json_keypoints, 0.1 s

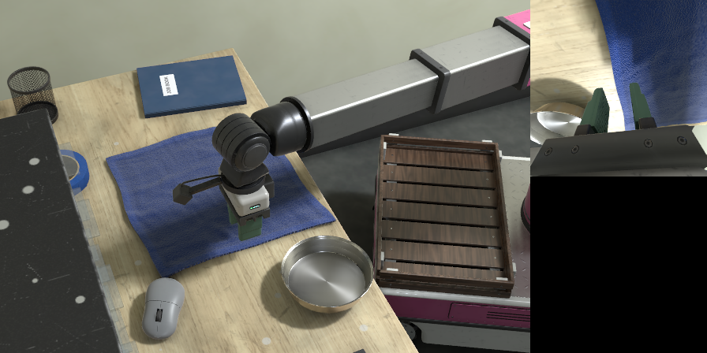R 687 636 861, -1 0 -100, 50 -87 0, 31. Camera 535 1586 1905, 9 -71 -70, -99 -12 -1
{"arm": {"points": [687.8, 636.1, 981.1, 674.4, 657.6, 861.1, 699.8, 613.4, 861.1]}}

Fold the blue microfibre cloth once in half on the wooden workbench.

{"arm": {"points": [687.1, 635.9, 970.8, 673.7, 657.5, 850.8, 699.1, 613.3, 850.8]}}
